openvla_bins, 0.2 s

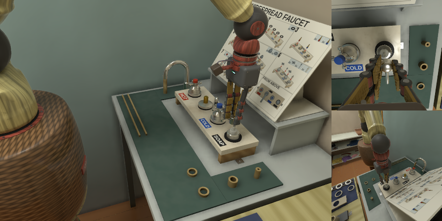R 210 17 802, 0 84 54, 32 52 -79, 21. Camera 599, -1 -84 -55

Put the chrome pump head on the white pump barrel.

134 130 137 128 128 128 26
